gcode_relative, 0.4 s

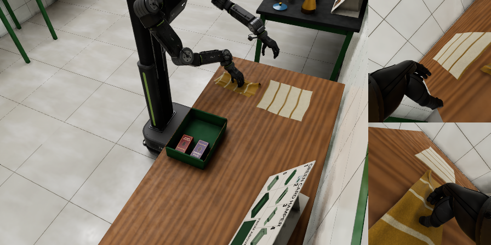R 472 48 813, 0 0 -100, 99 -12 0, 39, tips 12 13 105, 17 65 105, 3 65 105, -11 66 102, -23 66 92. L 601 227 933, 13 -3 -99, -97 18 -14, 62, tips 12 -2 105, 18 -77 105, 3 -77 105, -11 -77 102, -23 -76 91. Base. Camera 902 -1317 2075, -35 56 -75, 89 46 -7

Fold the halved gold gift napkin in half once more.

T1 G91 G1 X0.0 Y0.0 Z0.0 A0.0 B0.0 C0.0 S24.5
T1 M100 (thumb) 0.1 3.3 0.1
T1 M100 (index) 0.0 -5.4 0.1
T1 M100 (middle) 0.0 -5.2 0.0
T1 M100 (ring) 0.0 -3.6 0.0
T1 M100 (little) 0.1 -5.6 0.0
T2 G91 G1 X0.0 Y0.0 Z0.0 A0.0 B0.0 C0.0 S62.2
